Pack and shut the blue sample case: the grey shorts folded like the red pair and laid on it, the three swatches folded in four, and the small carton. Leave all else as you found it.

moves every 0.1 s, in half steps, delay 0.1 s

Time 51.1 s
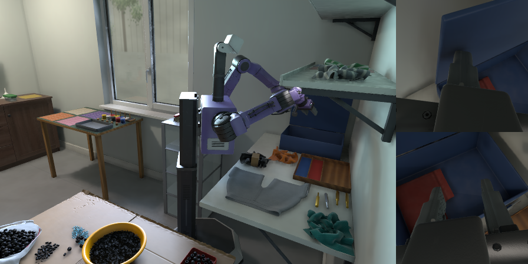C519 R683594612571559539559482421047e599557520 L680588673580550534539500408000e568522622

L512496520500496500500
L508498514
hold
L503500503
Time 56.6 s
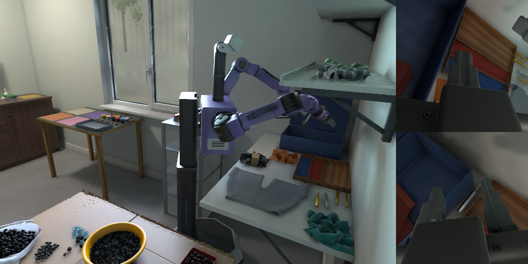C519 R694600575578557526531500405047e600555496 L674599616552565445469454417000e570526646

L401542501521530552500e497518549
L412538526530522548500e496518547
L426532547537514544500e498518544
L439526565543506536500e497518540
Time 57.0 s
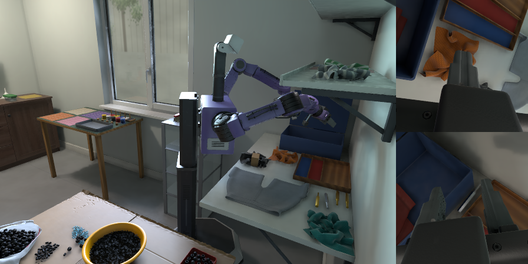C519 R694600575578557526531500405047e600555496 L657606616520583448469455417000e569529655

L455520579547498528500e496518537
L470512585547494520500e494516533
L482504584545490512500e495516528
L491498579541488507500e496512524
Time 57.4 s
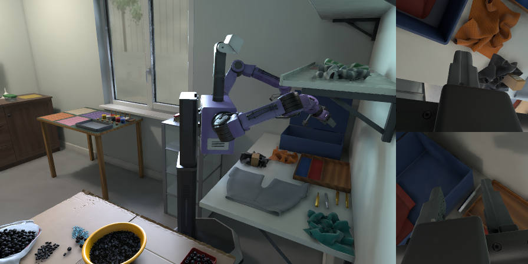C519 R694600575578557526531500405047e600555496 L649610630505596472476474406000e568532662

L497494571536486503500e497512519
L502492560531488500500e498508515
L502492545525490499500e499508511
L502494531516494500500e500504506
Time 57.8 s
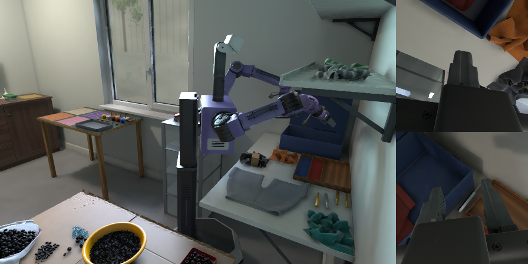C519 R694600575578557526531500405047e600555496 L649609642505600494484495402000e567534666

L500496516508496500500e501502504
hold
hold
hold
L520506499502510506531
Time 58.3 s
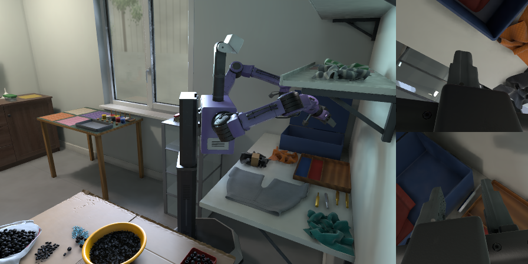C519 R694600575578557526531500405047e600555496 L649608645505600499486500401000e567534667

L541512497503518512540
L557520497504526515540
L560522494504526515540
L559520494504526515540
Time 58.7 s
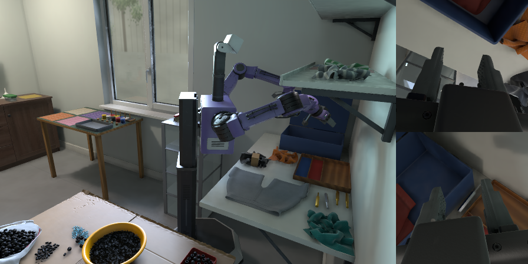C519 R694600575578557526531500405047e600555496 L654610645500600501477500403045e575537663

L555516495504524515519
L536512496503518510500
hold
L504502499
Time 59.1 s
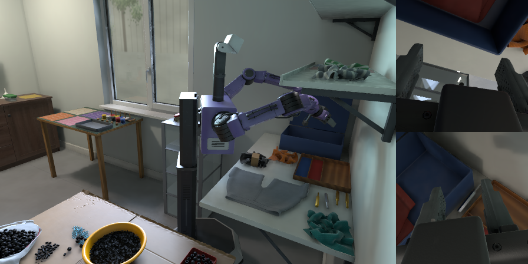C519 R694600575578557526531500405047e600555496 L664613644490599504463500407094e588545655

hold
hold
hold
B499500494
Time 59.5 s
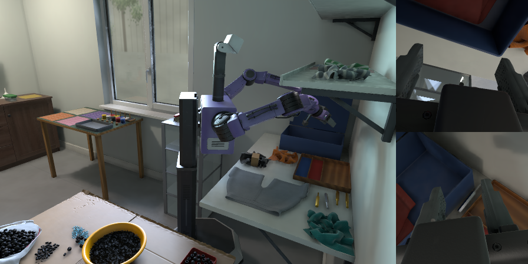C519 R694600575578557526531500405047e600555496 L664613644490599504462500407094e588545655

B497500483
B494500469
R496498495500502500500 L499496496 B491500456
R498498492 L500496494 B488501445
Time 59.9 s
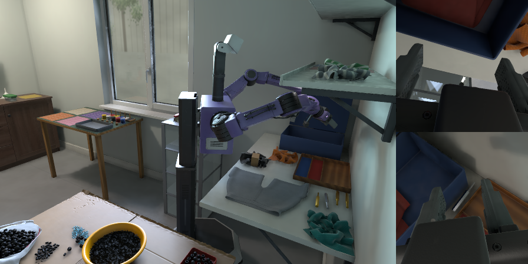C519 R693600569579558522527500404047e596555493 L667613639491599504459500409094e590545652

B486501436
L499500496 B485501429
R498500499 B484501423
R498500499 L499500498 B483501418
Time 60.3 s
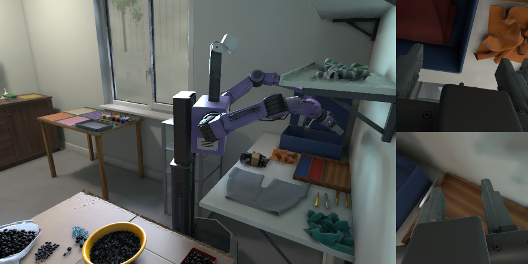C519 R686600538581558508510500400047e577555481 L672613612491599506444500417094e599545638

B483501416
B483501416
B483501418
B484501423
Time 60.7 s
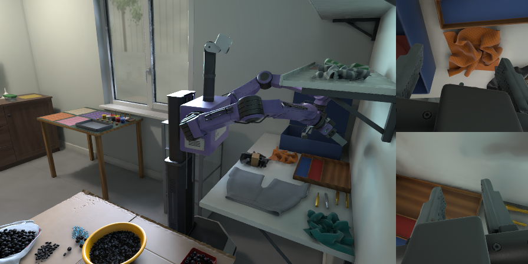C519 R668600501581557489487500401047e549555470 L671613575493599507426500432094e606545618

B485501429
B487501437
R502500501 L501500502 B489501447
B492501459
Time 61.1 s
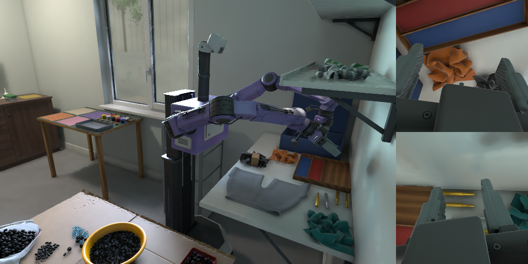C519 R645600472577557473467500406047e522555466 L664613545495599509414500449094e609545600

R503500503 L501500504 B494500472
L504502505 B496500485
R504500505
hold
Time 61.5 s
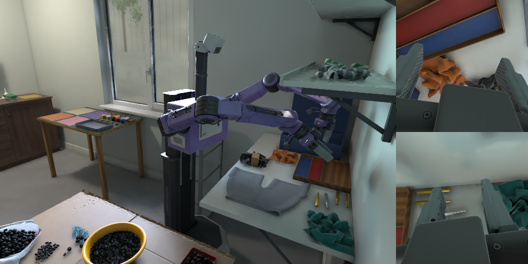C519 R634600462575557467459500409047e511555466 L659613532496599509410500456094e609545592

L501500502
hold
hold
hold
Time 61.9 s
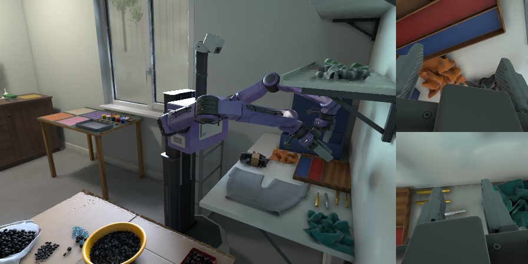C519 R634600462574558466459500409047e511555467 L659613533495599509410500457094e609545592

hold
hold
hold
R502498499499498498500
R508490500496496495500
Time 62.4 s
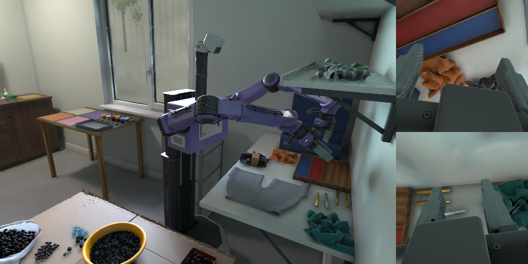C519 R634600462574558466459500409047e511555467 L659613533495599509410500457094e609545592

R518480499494492487500
R527470501490486480500e499502498
R535462505486478473500e496502495
R539454512483470469500e496502495
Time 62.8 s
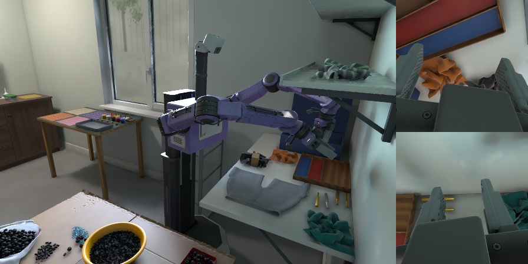C519 R637596462581550469464500407047e511555466 L659613533495599509410500457094e609545592

R538452525483462467500e496506493
R534456540481454470500e495508491
R526466557480444474500e493510489
R513484569478436481500e492510488
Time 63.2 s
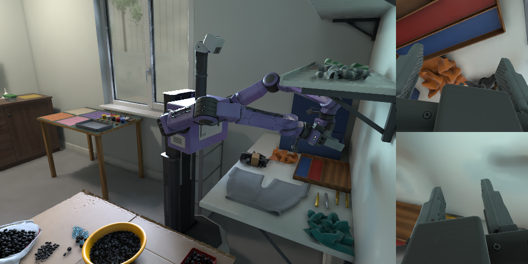C519 R644588467594531485486494401047e510556465 L659613533495599509410500457094e609545592

R493508579477430492500
R473540582476426504500e492512488
R450570576474426520500e492514488
R430602561470428535500e492514488
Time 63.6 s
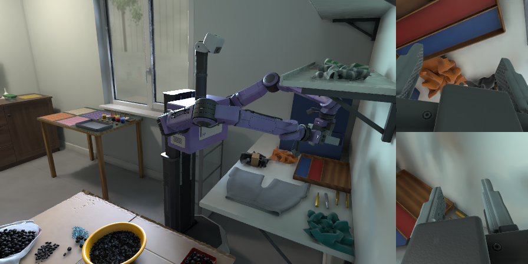C519 R642591481594527522528480406047e509557463 L659613533495599509410500457094e609545592

R408624536466434549500e492514488
R390640506460442559500e493512489
R377646474458452566500e493510491
R371640444453464569500e493510491
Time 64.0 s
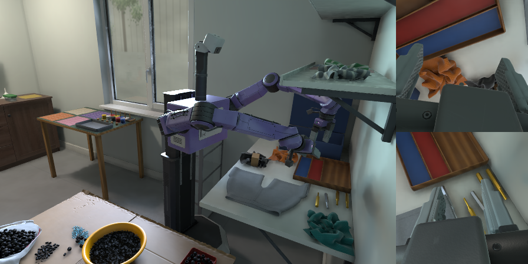C519 R626612486568559545567477430047e508559461 L659613533495599509410500457094e609545592

R368626420451474570500e493508491
R372606405448482566500e496508493
R382582396451488561500e495506495
R397560396452494553500e499506496
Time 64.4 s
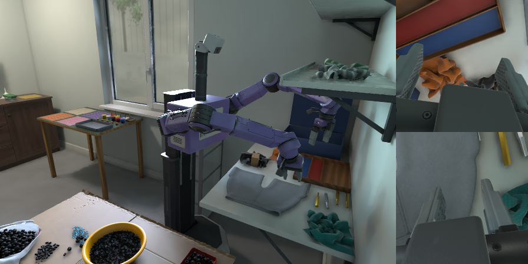C519 R603634472531590530584489447047e506561459 L659613533495599509410500457094e609545592

R411542402456498545500e499506496
R430526418464500535500e499504498
R448514438472500526500e499504498
R468508461482500517500
